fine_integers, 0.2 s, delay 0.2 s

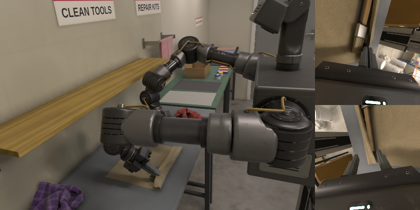R 484 -99 81, -45 25 -86, 89 1 -46, 49. L 461 92 41, -64 -27 -72, -75 -1 67, 2. Base. Camera 128 759 637, 38 -84 -38, -92 -38 -8
48432,-9854,8115,-18975,-18106,2153,4886,46126,9212,4116,18039,-16069,-4154,194,0,0,0

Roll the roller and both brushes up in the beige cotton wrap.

48356,-9508,9520,-19687,-19241,470,5985,46106,9235,4120,18039,-16065,-4161,0,0,0,2
